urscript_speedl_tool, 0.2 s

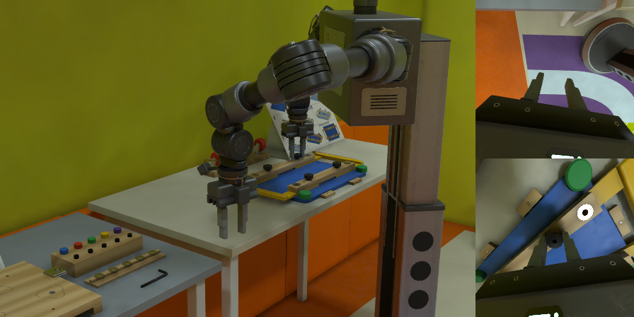R 216 667 2381, 0 100 0, 93 0 38, 31. L -14 584 1441, 0 100 0, 78 0 62, 43. Base. Camera 727, 0 28 96, 100 0 0

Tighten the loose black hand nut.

speedl(in_tool([0.000, 0.000, 0.000, 0.00, 0.01, -2.17]), a=5) # right
rq_move(158) # right
speedl(in_tool([0.000, 0.000, 0.000, 0.00, 0.00, 0.00]), a=5) # left
rq_move(156) # left
set_base([0.000, 0.000, 0.00])
